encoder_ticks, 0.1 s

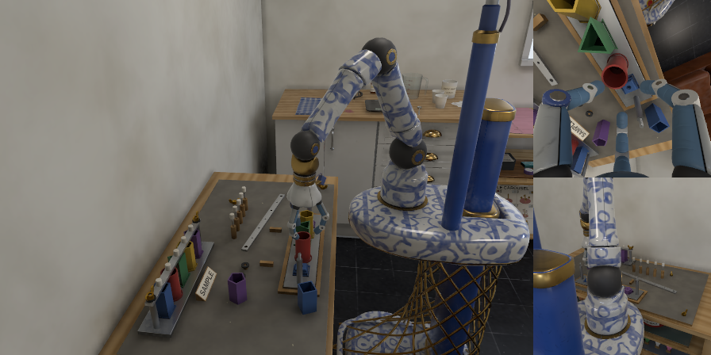R joints -29 19 17 112 -8 50 -71, 360 282 1025, 2 -1 -100, -53 85 -2, 56, tips 0 -36 146, 31 18 146, -31 18 146. Torso joints 590. Base. Camera 271 1263 1681, 17 -88 -45, -98 -17 -4
1714,2263,2242,3323,1952,2614,1236,56,0,-36,146,31,18,146,-31,18,146,590,0,0,2048

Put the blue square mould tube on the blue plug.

1658,2310,2260,3233,1923,2673,1265,57,0,-36,146,32,19,146,-32,18,146,590,0,0,2048
